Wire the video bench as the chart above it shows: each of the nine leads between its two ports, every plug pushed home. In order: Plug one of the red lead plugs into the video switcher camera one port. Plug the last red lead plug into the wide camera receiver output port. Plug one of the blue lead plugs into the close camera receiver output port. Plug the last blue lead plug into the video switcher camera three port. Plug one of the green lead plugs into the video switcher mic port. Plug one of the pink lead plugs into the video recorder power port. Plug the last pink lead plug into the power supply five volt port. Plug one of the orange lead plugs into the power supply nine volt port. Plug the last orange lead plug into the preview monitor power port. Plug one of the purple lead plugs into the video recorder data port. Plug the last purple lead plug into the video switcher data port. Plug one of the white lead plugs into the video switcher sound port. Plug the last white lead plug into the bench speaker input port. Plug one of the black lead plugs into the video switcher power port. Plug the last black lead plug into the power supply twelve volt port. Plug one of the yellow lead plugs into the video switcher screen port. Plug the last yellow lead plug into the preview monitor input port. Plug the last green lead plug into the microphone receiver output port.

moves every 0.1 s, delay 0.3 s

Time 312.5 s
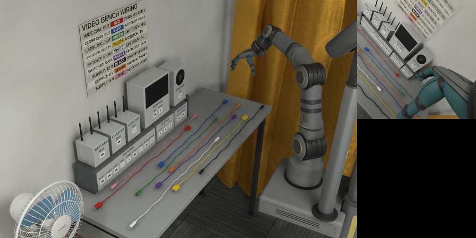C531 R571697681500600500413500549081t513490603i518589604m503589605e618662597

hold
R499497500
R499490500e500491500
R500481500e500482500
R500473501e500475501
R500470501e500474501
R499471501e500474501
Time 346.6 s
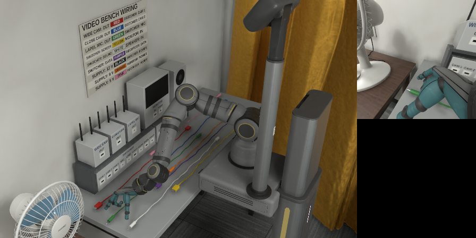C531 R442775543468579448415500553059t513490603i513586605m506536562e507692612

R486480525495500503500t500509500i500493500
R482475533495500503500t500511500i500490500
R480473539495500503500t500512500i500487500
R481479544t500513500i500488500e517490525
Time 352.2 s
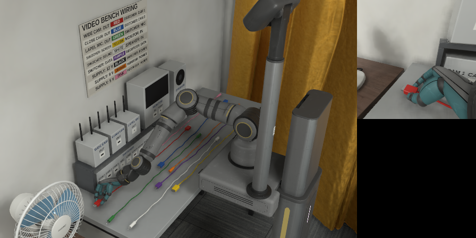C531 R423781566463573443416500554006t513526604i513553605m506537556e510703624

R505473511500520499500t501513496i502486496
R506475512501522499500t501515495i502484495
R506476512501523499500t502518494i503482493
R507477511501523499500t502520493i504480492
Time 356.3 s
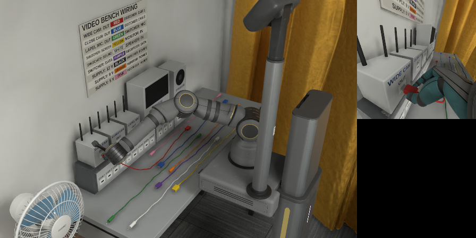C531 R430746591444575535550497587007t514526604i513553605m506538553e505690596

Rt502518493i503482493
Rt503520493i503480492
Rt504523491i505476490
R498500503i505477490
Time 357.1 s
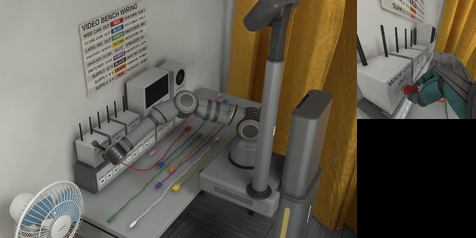C531 R430746591443575535550497587006t512527604i513553605m506538553e505690596

R496499502500503500500t505529486i506471485
R494500502500505500500t506529486
R493500502500506501500i506470485
R492500503500506501500
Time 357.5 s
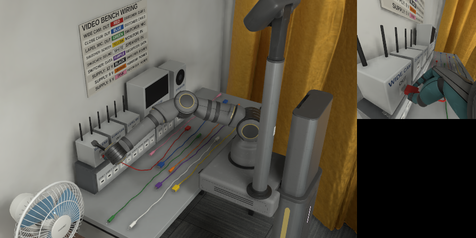C531 R430746591444575536551497586006t511527604i513553605m506538553e505691596

R491501505
R491501505500502500500
R492501506t510526488
hold
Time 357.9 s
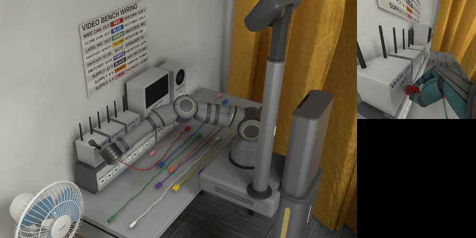C531 R429746591446575539556497582004t509529603i513554605m506538553e504694592

Rt512526488
hold
hold
R497501502501500500500
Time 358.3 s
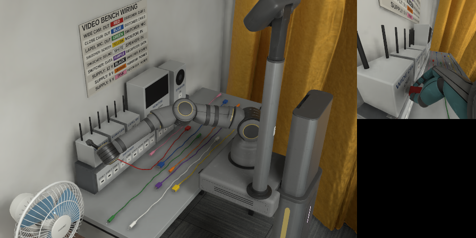C531 R427746592447575540557497582004t508529603i513555605m506538553e504696590

R498500500502500499500t513526488
R498501499503500499500
R498500498503500499500
R498500500500500500500
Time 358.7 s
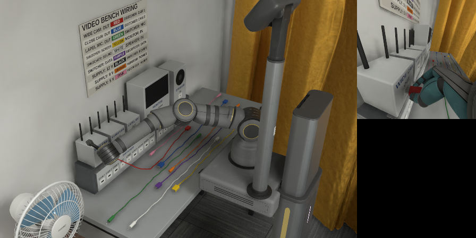C531 R428746592447575540557496582004t508529603i513555605m506538553e504696590

R497500503497500502500
R496500505494500504500
R495500506494500504500
R494500506t503526487
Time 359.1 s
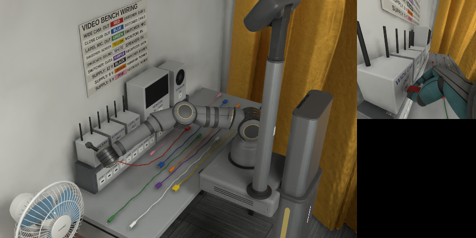C531 R428746590448575542557494582005t515529604i513554605m506538553e503697588

R493500506499500501500
R492501506502500500500
R491501506503500499500
R493501506503500499500t502528487i507468484
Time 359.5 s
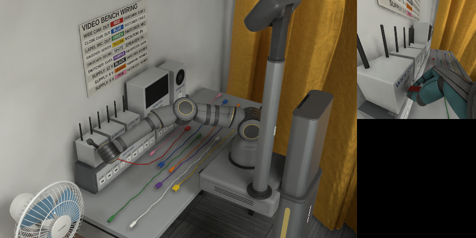C531 R427746591446575538557501582004t515529603i512555605m506538553e504695591

R492501507502500499500
hold
hold
hold
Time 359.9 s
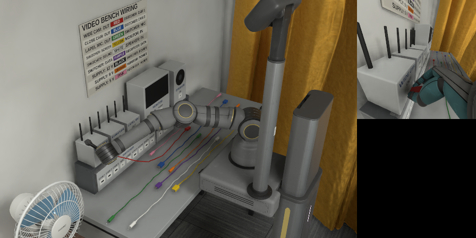C531 R426746591447575540557497582005t512529603i512554605m506538552e503697589

Rt509529486
hold
hold
hold
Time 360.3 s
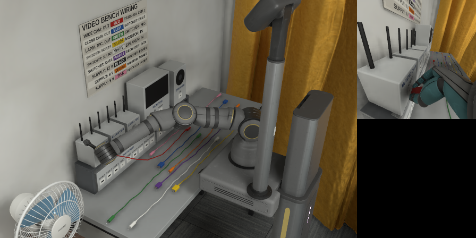C531 R425746592447575540557496582005t508528603i513553605m506538552e503698588

R498502504500500501500
R499502504499500502500t510530486i506469485
R500501503497500502500
R502501502496500502500
R501500501499500501500
R500500501502500500500
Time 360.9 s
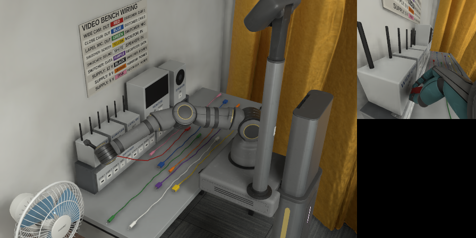C531 R426746591447575540558497582005t509528604i513553605m506538552e503698588

R498500502505500498500
R497500502506500496500
R496500503505500497500t508531485i506470485
R496500504t506531485i506468483
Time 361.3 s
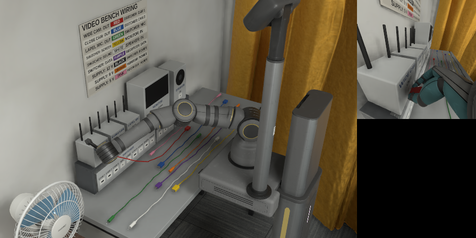C531 R426746591446575539558499582005t511527604i513553606m506538553e503696590

R495500505500500501500
R494500506498500502500
R494500507497500502500
R495500507497500502500
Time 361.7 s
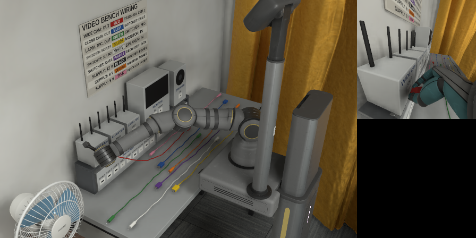C531 R426746591449574543557492581005t510528604i513553605m506538552e503699586

hold
hold
R496501505
hold
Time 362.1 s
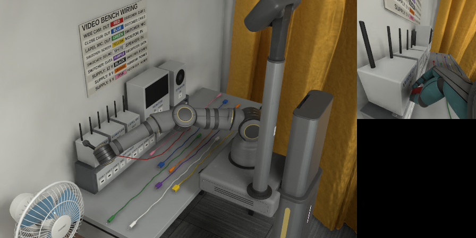C531 R425746592448575541558495582005t507528603i513553605m506538552e503699587

hold
hold
hold
R498500502501499500500t507515492i503484491
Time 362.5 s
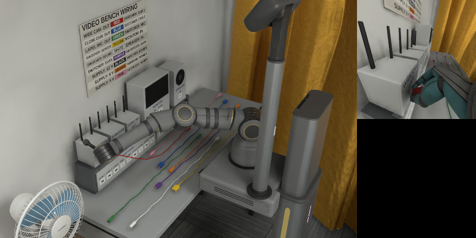C531 R425746592448575540558496582005t505528603i513553605m506538552e503699587

R498499500502499500500t507508497i502489495
R499499500502499499500t505491506i498512505m499499510
Rt505493506i498512504
R500500501501500500500t505496504
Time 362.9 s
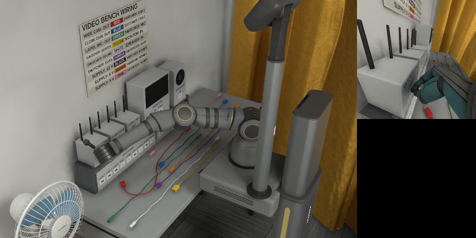C531 R425746593448575541558496581000t508543598i515539601m506538553e503699587

Rt504503499i500497499m500500502
Rt504516492i503482493m500500498
Rt505525485i505473485
R501500500t505524486i505475486
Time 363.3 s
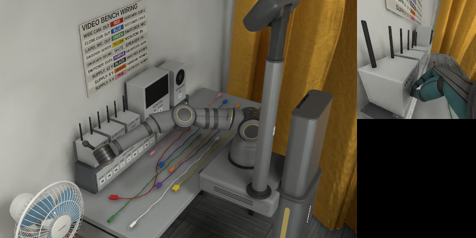C531 R424746592448575542557494582000t511536604i514549605m505537562e503699587

R505503499500498500500t505514493i503483492
R510507496499495500500t505495501i499502500m500500501
R518513492498491500500t505479505i498516503m500500502
R525518490498488500500t505484505i498513504
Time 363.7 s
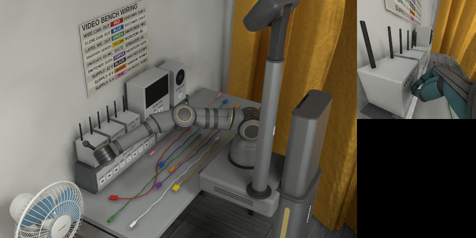C531 R425746592448574542557494582000t508542601i515541603m505537560e503699587

R532523489498485500500t505483504i498515504
R535527487497483499500t502488501i499511501
R537528487497482499500
R536527487496482498500
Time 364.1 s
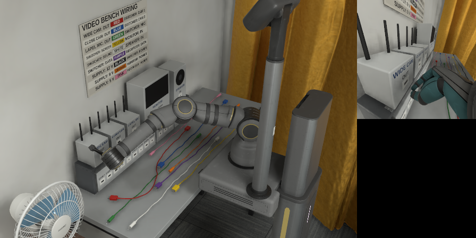C531 R430750590444574536550495587000t511531603i514549604m505537562e504693593

R534524487497483498500
R530520488497485499500
R523514491498489499500
R516509495
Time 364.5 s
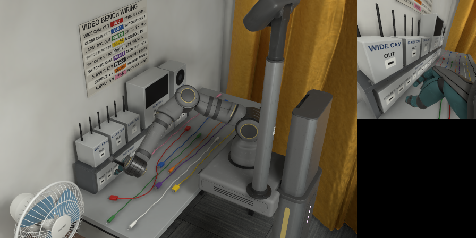C531 R442760584438575521530498595016t513519604i513559605m505537562e507687601

R508504498499497499500
hold
hold
hold
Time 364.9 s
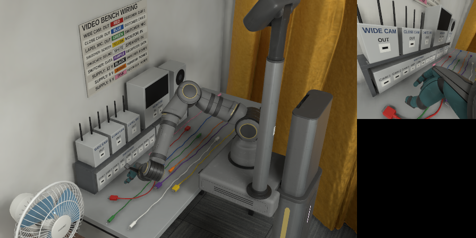C531 R450766580436576510515500599017t513519604i513560605m505537562e508684604

R500500501 B500502500
B500509500
B500518500
B500521500
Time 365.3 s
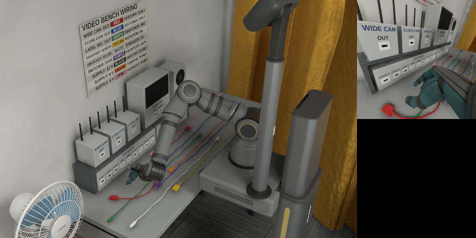C531 R451766580437577509514500599017t513519604i513560605m505537562e508684604

B500513500
hold
hold
hold
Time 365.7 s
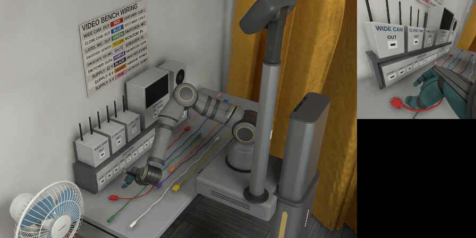C531 R447767574437577509514500599017t513519604i513560605m505537562e505684599

hold
hold
hold
R501504501
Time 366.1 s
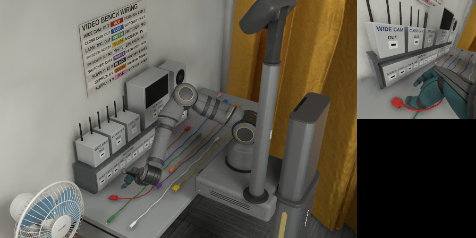C531 R447766574437577509514500599017t513519604i513560605m505537562e505684598

R501508501
R500514501
R500516501
R500515501
R501512501
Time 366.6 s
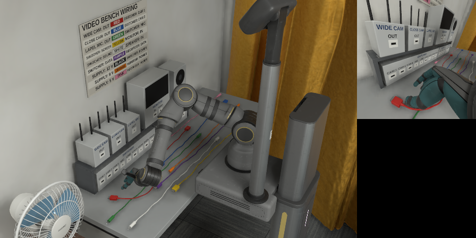C531 R447768574437577509514500599017t513519604i513560605m505537562e504685598

hold
hold
hold
hold
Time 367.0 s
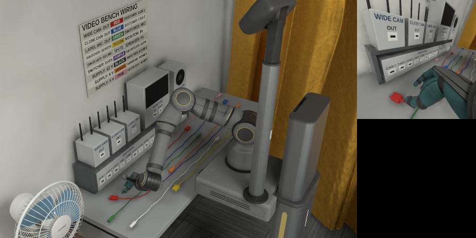C531 R447773574437577509514500599017t513519604i513560605m505537562e503688597

R498502501
R495505501500501500500
R489509501
R484513502500502500500
R482515502500502500500
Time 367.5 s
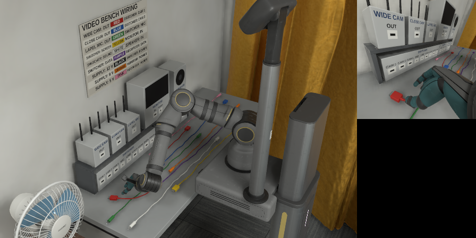C531 R447774574437577509514500599017t513519604i513560605m505537562e502689597

R482516502500502500500
R485515503
R489514502500501501500
R493512502
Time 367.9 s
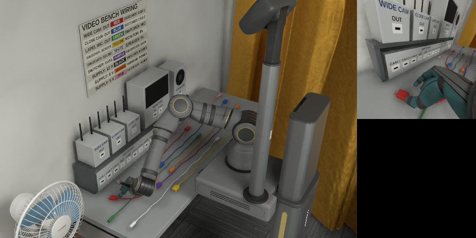C531 R442779574437577511517500599017t513519604i513560605m505537562e501694594

R496510502
R498507501
R499504501
R499502501
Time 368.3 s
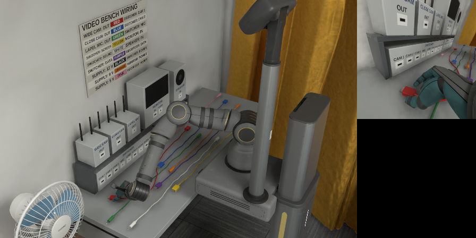C531 R438784575437577512518500598017t513519604i513560605m505537562e499699592

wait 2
Rt500503500i500497500
Rt500505500i500495500
hold
Rt499504500i500495500
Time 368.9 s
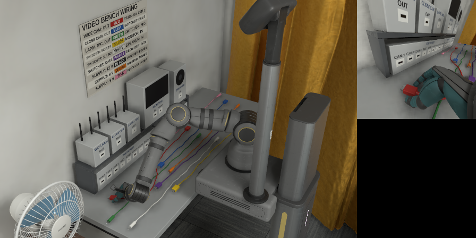C531 R437785575436576512518500598017t513519604i513560605m505537562e499701591

Rt499504500i500495500
Rt499504500i500494500
Rt499501500i500498500
Rt500505499i501494498
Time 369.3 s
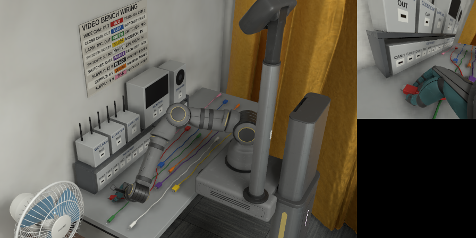C531 R437785575436576512518500598011t514523604i513556606m505537562e499701591

Rt500510497i501489496m500500497
Rt500512496i501487495
Rt500512496
Rt500513496m500500497
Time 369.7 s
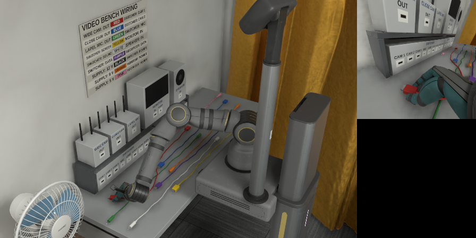C531 R437785575436576512518500598008t514524605i513554606m505537562e499701591

Rt500516495i502486495
R501498501t501523491i504479491m500500497
R501495501t501525491i504478491
R500490501t501521492i503480492m500500498
R500484501t501514496i502487496m500500498
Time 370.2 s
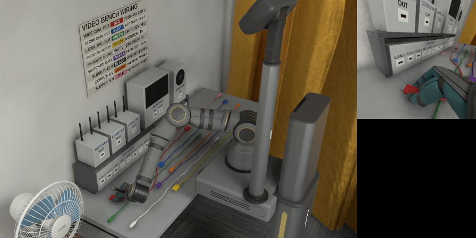C531 R437785575436576512518500598007t514525604i513552605m505537557e499701591

R500477501500502500500t501511497i502489497m500500498
R501471503500504500500m500500498
R501469505500508500500m500501498
R501472508500512500500
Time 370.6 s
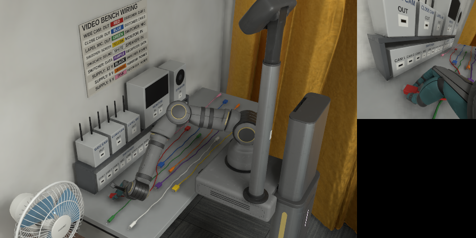C531 R437782575437576512518500598007t513526604i513553605m505537555e499699592

R502480510500517500500
R501488512500520500500
R499499513500520500500
R496507514500517500500
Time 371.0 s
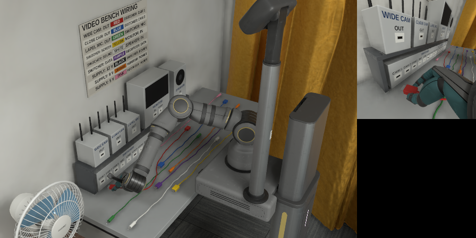C531 R437772577438576518528500596008t513525604i513553605m505538552e501693593

R491514514500512500500
R487516514500508500500
R486515513
R487511511
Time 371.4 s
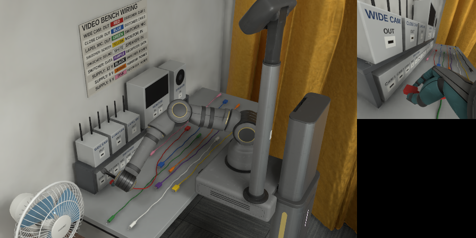C531 R437772582444577532549500587008t513525604i513553605m505538552e500697591

R490506508
R494503504
hold
R499500501
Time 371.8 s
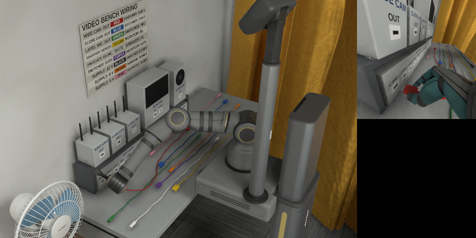C531 R432777586446577535554500584008t513525604i513553605m505538552e499704588

hold
hold
R501499501
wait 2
R499500501501501501500
R498500502502502503500
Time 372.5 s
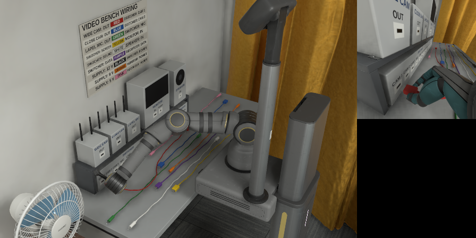C531 R431777586446576535554500584008t513525604i513553605m505538552e498705588

R496500502503503503500
R496500503503503503500
R496500503
R496500503
